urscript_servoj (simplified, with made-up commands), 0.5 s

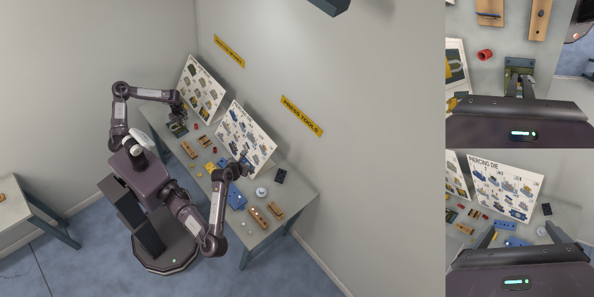R joints 42 109 -4 132 -67 20 -58, 438 -311 1208, 65 20 -73, 29 -96 0, 110. L joints 118 48 -124 102 -74 16 -138, 488 261 962, 0 -1 -100, -99 16 0, 10. Torso joints 721. Base. Camera -188 -745 2591, 38 35 -85, 69 -72 1
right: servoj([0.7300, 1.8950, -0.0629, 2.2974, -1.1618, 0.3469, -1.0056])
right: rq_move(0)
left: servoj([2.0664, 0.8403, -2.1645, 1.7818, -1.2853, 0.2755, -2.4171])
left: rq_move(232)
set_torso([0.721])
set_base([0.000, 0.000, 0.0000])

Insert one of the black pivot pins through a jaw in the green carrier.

right: servoj([0.7331, 1.8954, -0.0644, 2.2984, -1.1628, 0.3480, -1.0051])
left: servoj([1.9915, 0.8492, -2.2041, 1.6944, -1.2210, 0.2334, -2.5023])
left: rq_move(254)
set_base([0.000, 0.000, 0.0002])
